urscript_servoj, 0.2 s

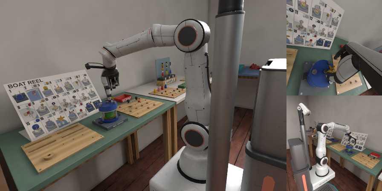R joints -7 -1 102 -43 60 32, 626 13 151, 0 0 -100, 88 -48 0, 45, tips 27 23 177, 21 116 178, 9 62 105, -14 57 94, -30 55 84. Torso joints 365. Base. Camera -160 533 426, 66 -69 -30, -74 -67 -8
servoj([-0.1308, -0.0199, 1.7787, -0.7520, 1.0458, 0.5522])
rq_move(171)
set_thumb([0.027, 0.023, 0.177])
set_index([0.021, 0.116, 0.178])
set_middle([0.009, 0.062, 0.105])
set_ring([-0.014, 0.057, 0.094])
set_little([-0.030, 0.055, 0.084])
set_torso([0.365])
set_base([0.000, 0.000, 0.0000])

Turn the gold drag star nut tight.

servoj([-0.1333, -0.0159, 1.7711, -0.7574, 1.0529, 0.5595])
rq_move(175)
set_thumb([0.028, 0.024, 0.177])
set_index([0.021, 0.115, 0.177])
set_ring([-0.014, 0.057, 0.093])
set_little([-0.030, 0.056, 0.083])
set_base([0.000, 0.000, -0.0002])
